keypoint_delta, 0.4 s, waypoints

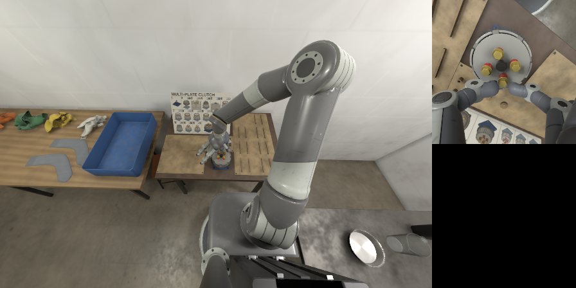R 16 759 446, 0 100 0, -88 0 -47, 14, tips 0 -20 159, 30 125 157, 0 17 160, -30 122 159. Camera 875, 0 84 55, 100 0 0

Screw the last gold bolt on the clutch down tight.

R501504500487500511512499486t500499500i500501500m500500500r500503497
